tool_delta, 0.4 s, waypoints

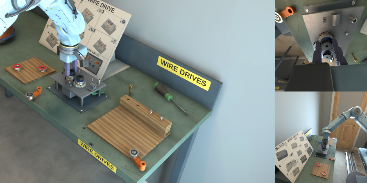R -171 616 923, -2 100 -1, 54 2 84, 26. Base. Camera 707, 8 59 81, 99 -14 0

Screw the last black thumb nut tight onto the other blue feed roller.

R501500500501500509474
